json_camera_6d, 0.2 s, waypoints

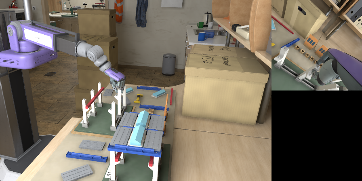R -89 3 1247, 1 92 38, 98 7 -19, 0, tips 15 37 120, 16 63 122, 7 32 71, -8 28 64, -17 31 57. Base. Camera 673, 2 -92 -38
{"arm": {"position": [-0.089, 0.003, 1.247], "rotation": [0.204, -0.375, 0.904, 0.979, 0.072, -0.191], "gripper": 0.000, "thumb": [0.015, 0.037, 0.120], "index": [0.016, 0.063, 0.122], "middle": [0.007, 0.032, 0.071], "ring": [-0.008, 0.028, 0.064], "little": [-0.017, 0.031, 0.057]}, "base": [0.000, 0.000, 0.000]}

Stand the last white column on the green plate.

{"arm": {"position": [-0.089, 0.014, 1.252], "rotation": [0.207, -0.375, 0.904, 0.978, 0.071, -0.194], "gripper": 0.000, "thumb": [0.017, 0.048, 0.116], "index": [0.017, 0.052, 0.119], "middle": [0.007, 0.032, 0.071], "ring": [-0.008, 0.028, 0.064], "little": [-0.017, 0.031, 0.057]}, "base": [0.000, 0.000, 0.001]}
